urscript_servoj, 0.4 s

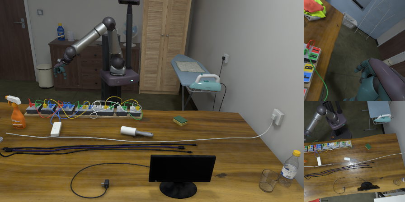R joints 53 22 -30 106 -34 44 82, 59 -469 994, -4 5 -100, -77 -63 0, 49, tips 15 3 125, 15 91 126, 6 44 74, -10 40 66, -21 39 60. Torso joints 660. Base. Camera 1839 -730 1647, -77 47 -43, 49 87 7
servoj([0.9196, 0.3889, -0.5310, 1.8429, -0.5895, 0.7594, 1.4366])
rq_move(125)
set_thumb([0.015, 0.003, 0.125])
set_index([0.015, 0.091, 0.126])
set_middle([0.006, 0.044, 0.074])
set_ring([-0.010, 0.040, 0.066])
set_little([-0.021, 0.039, 0.060])
set_torso([0.660])
set_base([0.000, 0.000, 0.0000])

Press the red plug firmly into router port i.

servoj([0.9210, 0.3860, -0.5344, 1.8463, -0.5927, 0.7583, 1.4337])
rq_move(126)
set_ring([-0.010, 0.040, 0.065])
